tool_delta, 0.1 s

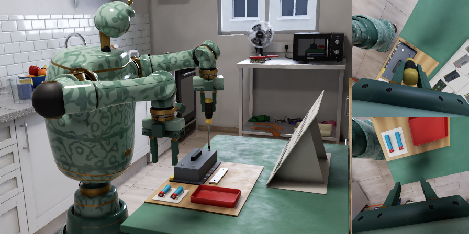R -43 391 1094, 1 100 1, 92 0 -38, 50. L 113 340 1508, 1 100 5, 100 0 -4, 29. Base. Camera 568, -1 24 97, 100 3 0

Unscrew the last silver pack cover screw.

R500500500 L501499500503499453490 B500500500
